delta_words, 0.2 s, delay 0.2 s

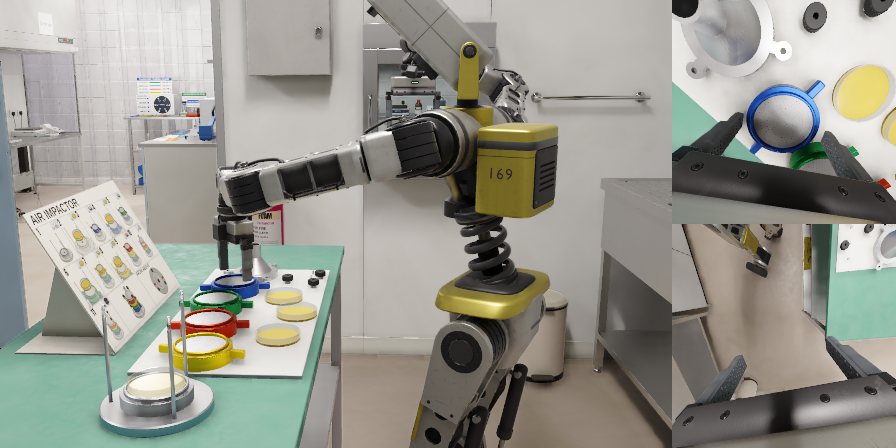R 200 124 1818, 0 100 0, -100 0 -7, 110. L -234 434 1516, 0 100 -1, 57 -1 -82, 109. Base. Camera 496, 0 21 98, 100 1 0

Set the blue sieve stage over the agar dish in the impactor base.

R right 0 L left 2 down 17 tipaway 0 B500500500
